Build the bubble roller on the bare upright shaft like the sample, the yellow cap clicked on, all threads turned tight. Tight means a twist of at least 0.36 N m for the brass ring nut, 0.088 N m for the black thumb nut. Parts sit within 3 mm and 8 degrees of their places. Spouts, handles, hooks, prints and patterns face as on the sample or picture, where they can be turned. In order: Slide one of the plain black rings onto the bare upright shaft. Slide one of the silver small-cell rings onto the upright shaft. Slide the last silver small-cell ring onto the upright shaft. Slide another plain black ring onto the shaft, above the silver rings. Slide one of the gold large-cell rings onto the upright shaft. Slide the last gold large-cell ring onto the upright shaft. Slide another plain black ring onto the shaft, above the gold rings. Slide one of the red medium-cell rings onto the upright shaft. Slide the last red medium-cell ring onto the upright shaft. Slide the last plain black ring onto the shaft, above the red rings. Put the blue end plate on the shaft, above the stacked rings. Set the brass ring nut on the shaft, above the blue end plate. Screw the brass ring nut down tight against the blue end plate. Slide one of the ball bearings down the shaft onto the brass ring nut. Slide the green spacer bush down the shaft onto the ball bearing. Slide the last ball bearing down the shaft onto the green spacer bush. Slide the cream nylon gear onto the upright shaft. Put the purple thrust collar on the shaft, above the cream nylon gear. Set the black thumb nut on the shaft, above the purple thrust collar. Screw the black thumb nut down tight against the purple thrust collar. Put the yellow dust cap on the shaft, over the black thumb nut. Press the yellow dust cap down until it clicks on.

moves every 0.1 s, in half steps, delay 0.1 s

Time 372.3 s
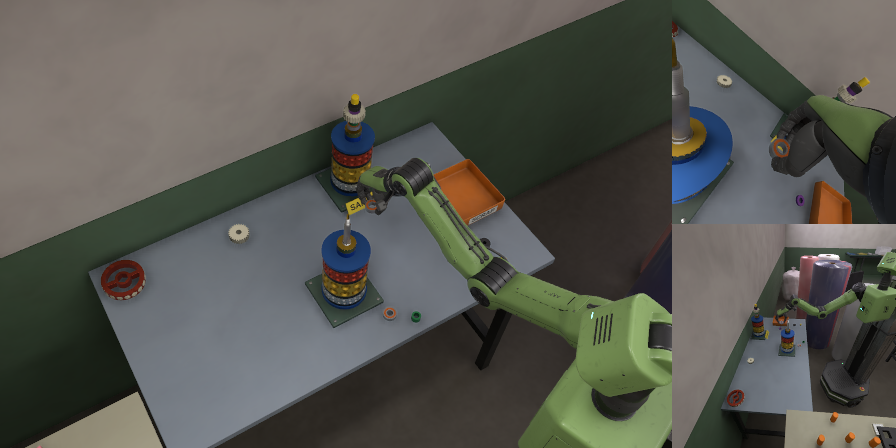C554 R528834508501600502443499582028t515524624i523568625m506567625r490542556e589822444

R472410461498486501500
R471414457500484500500
R467418452500484500500
R464428443498482501500
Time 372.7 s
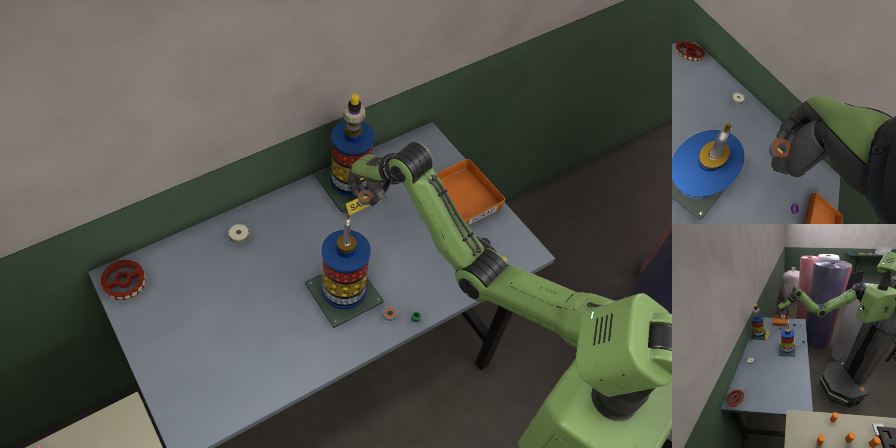C554 R523814499501600501434499575028t515524624i523568625m506567625r490542556e581813444

R463450441498482501500
R468482449498486501500
R478498465498490501500
R490504482
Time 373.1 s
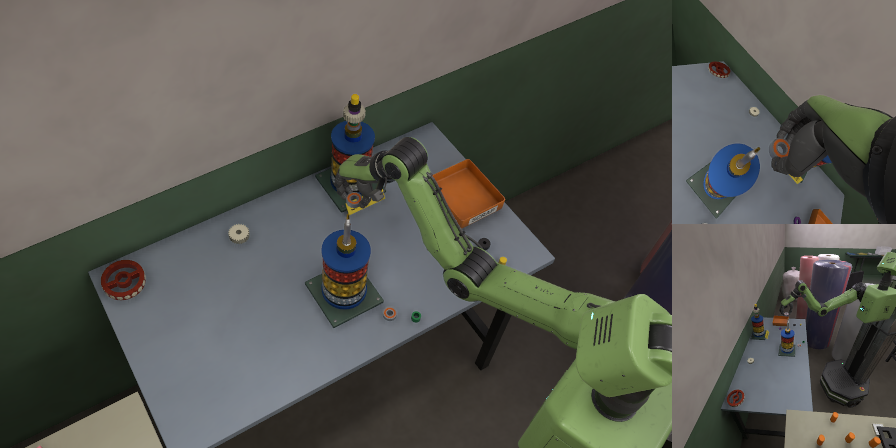C554 R515803487500600501425500566028t515524624i523568625m506567625r490542556e573807440

R496502493
hold
R499500498500500500500
hold
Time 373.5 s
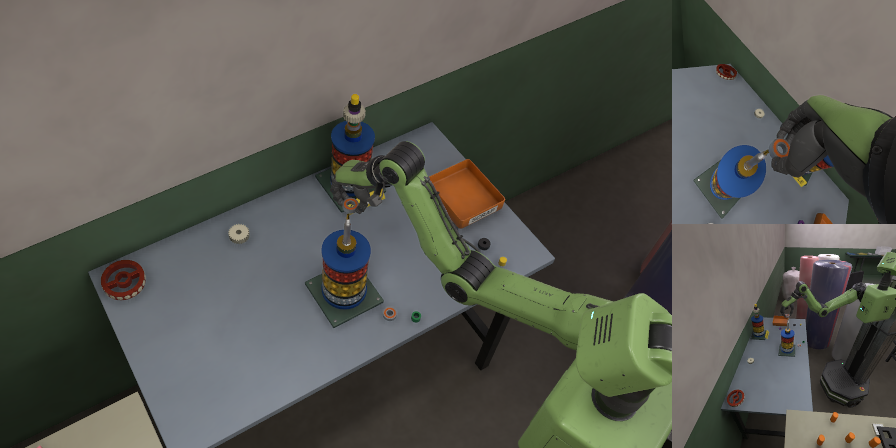C554 R514804485500600500424500565028t515524624i523568625m506567625r490542556e572807439

hold
R494504489500496500500
R490510482500494500500
R493520485
R497528492
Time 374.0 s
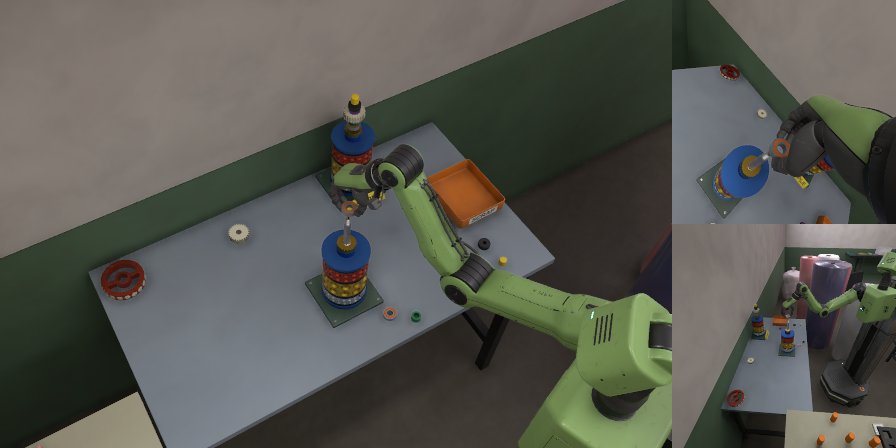C554 R513805483500600500422500563028t515524624i523568625m506567625r490542556e572809437

R499532498
R500532500501502502500
R500528500
R500522500
